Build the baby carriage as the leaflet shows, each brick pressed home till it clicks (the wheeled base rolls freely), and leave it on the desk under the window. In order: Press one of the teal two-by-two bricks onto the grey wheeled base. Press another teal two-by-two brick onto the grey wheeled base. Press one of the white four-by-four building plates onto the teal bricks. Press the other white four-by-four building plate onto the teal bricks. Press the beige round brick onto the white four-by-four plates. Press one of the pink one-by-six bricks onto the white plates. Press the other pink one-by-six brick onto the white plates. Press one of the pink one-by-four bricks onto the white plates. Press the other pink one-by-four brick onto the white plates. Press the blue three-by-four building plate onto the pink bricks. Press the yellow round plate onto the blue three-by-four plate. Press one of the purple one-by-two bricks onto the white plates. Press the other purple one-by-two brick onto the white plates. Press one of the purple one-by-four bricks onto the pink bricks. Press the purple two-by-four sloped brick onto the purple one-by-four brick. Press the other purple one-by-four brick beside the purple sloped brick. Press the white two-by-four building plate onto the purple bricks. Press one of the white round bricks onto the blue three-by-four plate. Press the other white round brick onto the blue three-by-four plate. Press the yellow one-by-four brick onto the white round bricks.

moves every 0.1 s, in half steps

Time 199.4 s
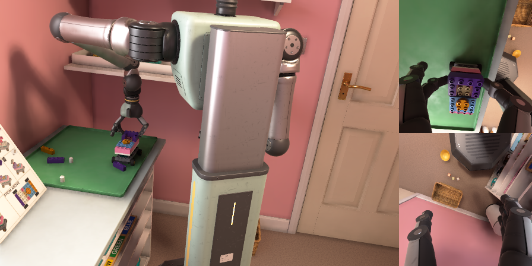C523 R533657610500600501406500467126t500425645i523574647m500574647r477574647e582630539 L439656592499600503599502489057t500538638i523422645m500464640r477423645e389545555

L501500496
hold
L501500496
hold
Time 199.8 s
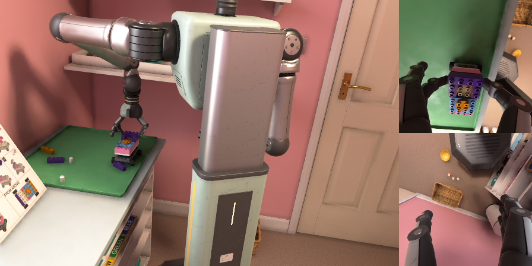C523 R533657610500600501406500467126t500425645i523574647m500574647r477574647e582630539 L439657592499600503599502489057t500538638i523422645m500464640r477423645e388545554

L501500499
L501500499
L501502496
hold
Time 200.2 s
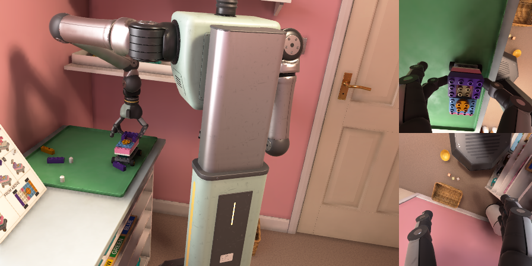C523 R534657610500600501406500467126t500425645i523574647m500574647r477574647e582630539 L439657592499600503599502489057t500538638i523422645m500464640r477423645e388545554

hold
L501502499
hold
hold
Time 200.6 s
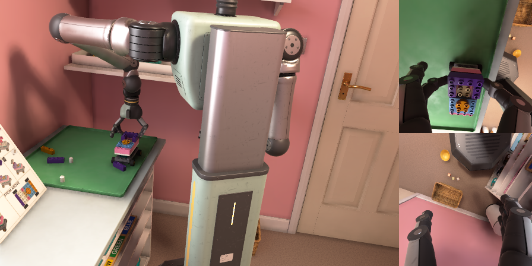C523 R534657610500600501406500467126t500425645i523574647m500574647r477574647e582629539 L439657591499600503599502489057t500538638i523422645m500464640r477423645e388545554

hold
L501504499500500497500
L501506499500500494500
L501504499500500494500
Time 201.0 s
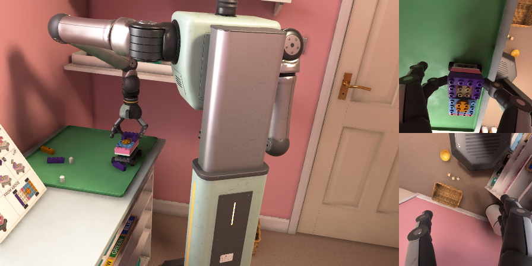C523 R534657610500600501406500467126t500425645i523574647m500574647r477574647e582629539 L439657592501600503599499489057t500538638i523422645m500464640r477423645e388546553

hold
L503504497499500507500
L503504497501500514500
L504504498501500511500
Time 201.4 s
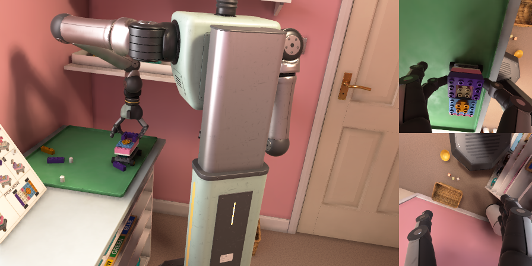C523 R534657610500600501406500467126t500425645i523574647m500574647r477574647e582630539 L439658592496600503599504489057t500538638i523422645m500463640r477423645e389546555

L503504497
L500504497498500493500
L499504499498500485500
L499504499498500487500
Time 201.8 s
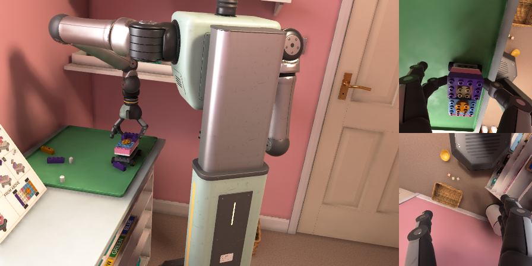C523 R534657610500600501406500467126t500425645i523574647m500574647r477574647e582630539 L439658592502600502599499489057t500538638i523422645m500463640r477423645e388546553

L501504499501500496500
L501504499502500507500
L504504498502500515500
L504504498502500513500
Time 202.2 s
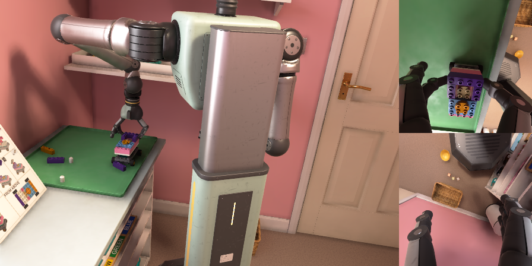C523 R534657610500600501406500467126t500425645i523574647m500574647r477574647e582630539 L439658592496600504599505489057t500537638i523422645m500463640r477423645e389546555

L503504497499500504500
L500504497497500497500
L500504497498500493500
hold
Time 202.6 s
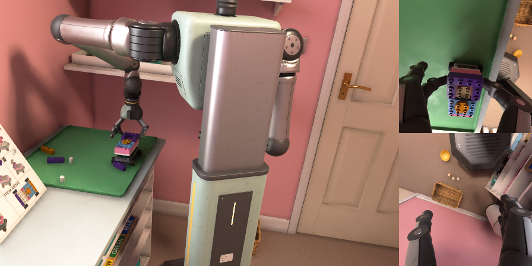C523 R534657610500600501406500467126t500425645i523574647m500574647r477574647e582630539 L439658592498600503599502489057t500537638i523422645m500463640r477423645e389546555

L500504497
hold
hold
hold
